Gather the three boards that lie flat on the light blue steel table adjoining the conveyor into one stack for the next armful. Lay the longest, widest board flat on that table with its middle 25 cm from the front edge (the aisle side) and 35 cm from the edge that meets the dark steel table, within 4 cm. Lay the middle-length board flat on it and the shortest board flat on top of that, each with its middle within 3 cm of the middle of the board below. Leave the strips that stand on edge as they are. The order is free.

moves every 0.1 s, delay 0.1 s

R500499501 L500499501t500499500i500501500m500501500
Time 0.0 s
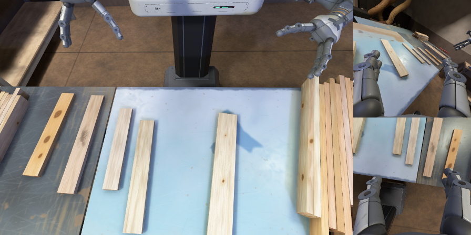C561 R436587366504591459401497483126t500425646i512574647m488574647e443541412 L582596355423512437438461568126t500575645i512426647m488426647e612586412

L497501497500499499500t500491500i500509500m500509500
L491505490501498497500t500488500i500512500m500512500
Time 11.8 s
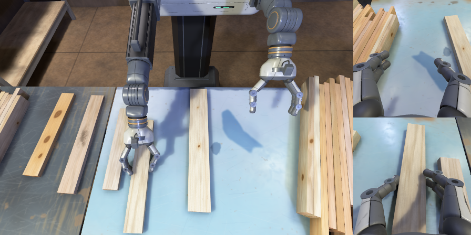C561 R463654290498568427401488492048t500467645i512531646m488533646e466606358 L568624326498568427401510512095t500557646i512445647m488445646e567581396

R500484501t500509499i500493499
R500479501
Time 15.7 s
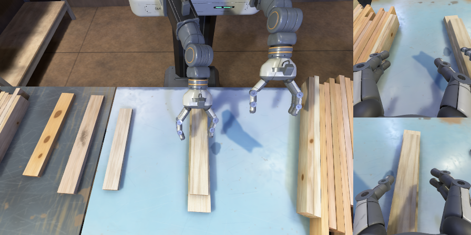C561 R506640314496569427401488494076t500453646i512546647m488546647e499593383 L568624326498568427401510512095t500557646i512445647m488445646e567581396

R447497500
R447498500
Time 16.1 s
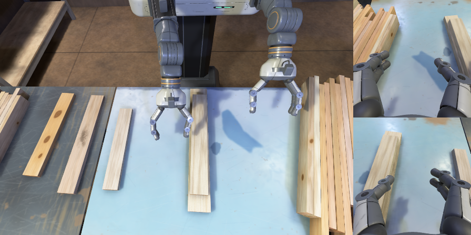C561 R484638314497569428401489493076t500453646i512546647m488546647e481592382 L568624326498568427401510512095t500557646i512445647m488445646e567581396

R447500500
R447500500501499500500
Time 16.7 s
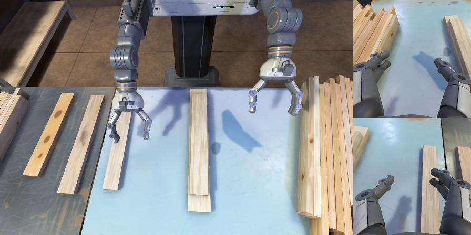C561 R451641312498570429401489491076t500453646i512546647m488546647e455594380 L568624326498568427401510512095t500557646i512445647m488445646e567581396

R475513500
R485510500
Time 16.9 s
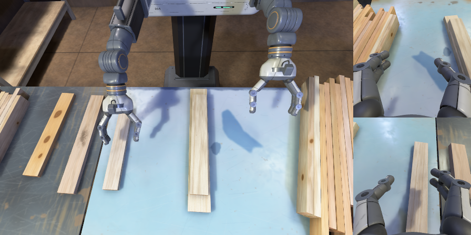C561 R444645312498571430401488491076t500453646i512546647m488546647e451597379 L568624326498568427401510512095t500557646i512445647m488445646e567581396

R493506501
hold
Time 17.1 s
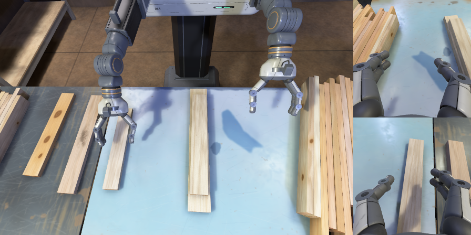C561 R442647312498571430401488491076t500453646i512546647m488546647e449598379 L568624326498568427401510512095t500557646i512445647m488445646e567581396

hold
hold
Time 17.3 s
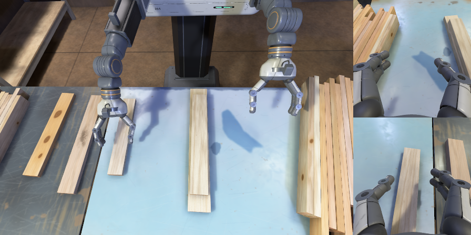C561 R442647312498571430401488491076t500453646i512546647m488546647e449598379 L568624326498568427401510512095t500557646i512445647m488445646e567581396

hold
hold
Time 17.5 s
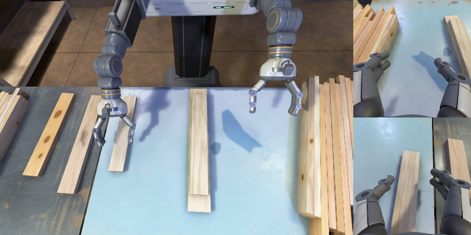C561 R442647312497571430401488491076t500453646i512546647m488546647e449598379 L568624326498568427401510512095t500557646i512445647m488445646e567581396

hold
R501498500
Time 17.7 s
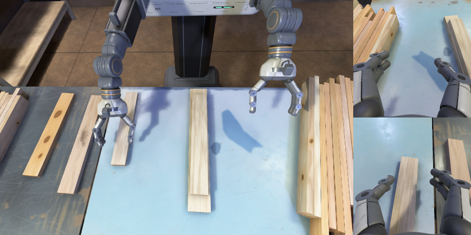C561 R442647312497571430401488491076t500453646i512546647m488546647e449598379 L568624326498568427401510512095t500557646i512445647m488445646e567581396

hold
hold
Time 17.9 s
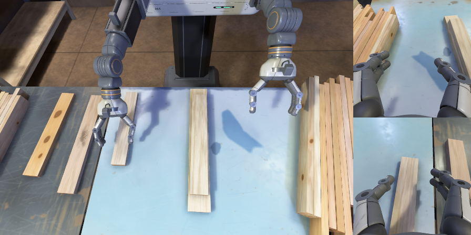C561 R442647312497571430401488491076t500453646i512546647m488546647e449598379 L568624326498568427401510512095t500557646i512445647m488445646e567581396

hold
R501497508
R503496516501500500500
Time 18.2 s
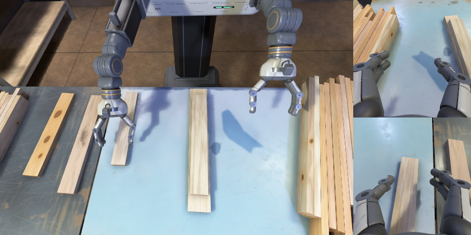C561 R442647312497571430401488491076t500453646i512546647m488546647e449598380 L568624326498568427401510512095t500557646i512445647m488445646e567581396

R505495525
R507496532502500500500
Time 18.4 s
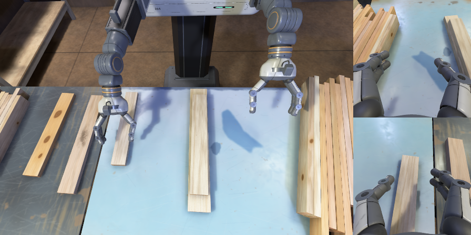C561 R443646316497572430401488491076t500453646i512546647m488546647e450597384 L568624326498568427401510512095t500557646i512445647m488445646e567581396

R507498534502500500500
R506500531502500500500
